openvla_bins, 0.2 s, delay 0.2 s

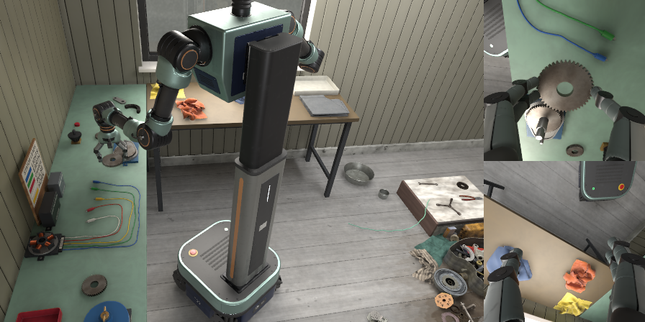R 4 -380 1880, -8 79 61, -69 40 -60, 126, tips 0 -75 146, 12 74 147, -12 74 147. L -563 -14 1624, -8 79 61, -96 11 -26, 78, tips 0 50 145, 12 -46 147, -12 -45 147. Base. Camera 1123, 8 -79 -61

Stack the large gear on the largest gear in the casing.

128 128 128 128 128 128 255 128 128 128 128 128 128 128 128 128 132 104 152 128 128 128 129 128 128 128 128 128 128 128 128 128 128 128 128
